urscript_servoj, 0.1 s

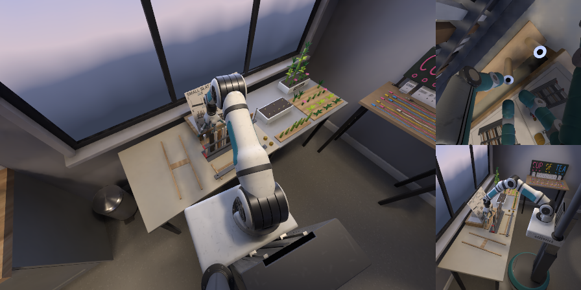R joints 9 63 75 0 41 -9, 682 -99 140, 0 0 -100, 100 0 0, 31, tips 0 -24 147, 113 -36 129, 14 19 147, -14 19 147, -110 -36 131. Torso joints 861. Base. Camera 8 158 1015, 50 -22 -83, -41 -91 0
servoj([0.1594, 1.1076, 1.3163, -0.0001, 0.7164, -0.1599])
rq_move(206)
set_thumb([0.000, -0.024, 0.147])
set_index([0.113, -0.036, 0.129])
set_middle([0.014, 0.019, 0.147])
set_ring([-0.014, 0.019, 0.147])
set_little([-0.110, -0.036, 0.131])
set_torso([0.861])
set_base([0.000, 0.000, 0.0000])

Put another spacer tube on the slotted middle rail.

servoj([0.1597, 1.1175, 1.3119, 0.0002, 0.7107, -0.1610])
rq_move(205)
set_thumb([0.000, -0.024, 0.146])
set_index([0.113, -0.037, 0.129])
set_little([-0.114, -0.037, 0.128])
set_base([0.000, 0.000, 0.0001])
